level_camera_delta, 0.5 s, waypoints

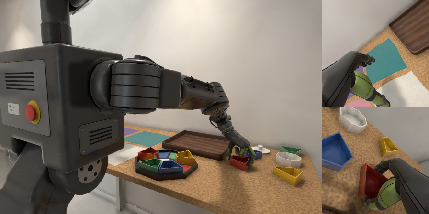R 358 359 821, -1 100 -1, 81 0 -59, 68, tips 15 6 124, 24 89 126, 6 89 125, -10 40 61, -21 39 55. L -157 176 1026, 0 100 0, -50 0 -87, 96, tips 15 12 123, 21 -106 124, 4 -106 125, -13 -107 122, -28 -104 102. Base. Camera 386, 0 14 99, 100 -1 0

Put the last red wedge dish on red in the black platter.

R500473499500500500485t501516499i499491500m500492499r500500498l500501497 L500500500 B500500500
